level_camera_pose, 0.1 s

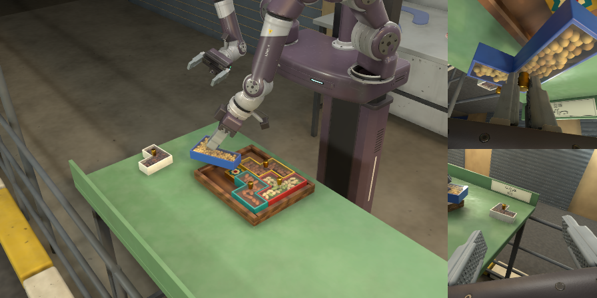R -98 661 1498, -54 7 -84, -78 -41 47, 94. L -55 709 1119, -57 82 7, -12 0 -99, 14. Base. Camera 818, -2 55 84, 100 3 0
R476665625446507416422459547094 L486677530443582507488500401014 B500500500

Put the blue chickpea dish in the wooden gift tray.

R476665624446507416422459547094 L489678523447582522462500408000
